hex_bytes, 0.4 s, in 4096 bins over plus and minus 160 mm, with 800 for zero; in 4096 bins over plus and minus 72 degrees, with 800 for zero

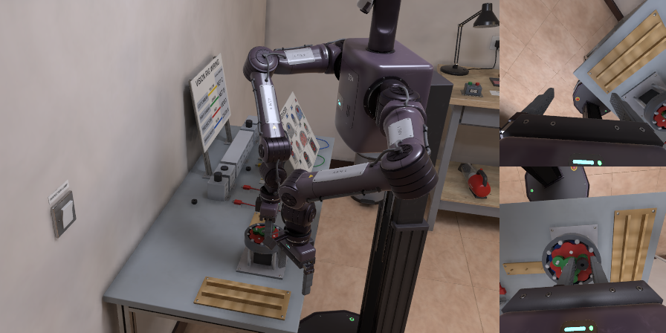R 89 930 1320, 0 100 0, -20 0 -98, 29. L 145 898 1075, 1 100 1, -47 0 88, 109. Base. Camera 1069, 1 47 88, 100 -3 0

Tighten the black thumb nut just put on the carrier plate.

7FE7F57FD800800800D6D800800800800800800032800800800
